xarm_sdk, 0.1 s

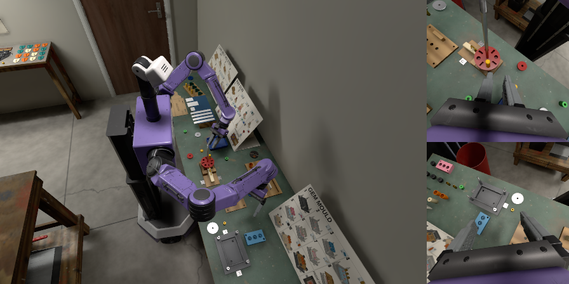R 432 -408 204, -40 -39 -83, -70 72 0, 94. L 343 20 140, -48 -38 -79, -62 78 -1, 24. Base. Camera 183 -778 1171, 13 62 -78, 99 -16 4
right.set_servo_cartesian([432.4, -408.2, 204.4, -179.9, -34.1, -135.9])
right.set_gripper_position(849)
left.set_servo_cartesian([343.2, 20.2, 140.1, -179.6, -37.7, -141.8])
left.set_gripper_position(220)
base.move(0.0, 0.0, 0.0)

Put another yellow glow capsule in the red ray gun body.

right.set_servo_cartesian([432.3, -407.3, 204.9, -179.8, -34.1, -135.9])
left.set_servo_cartesian([338.2, 84.5, 147.0, -180.2, -37.7, -142.2])
base.move(0.2, 0.0, 0.0)
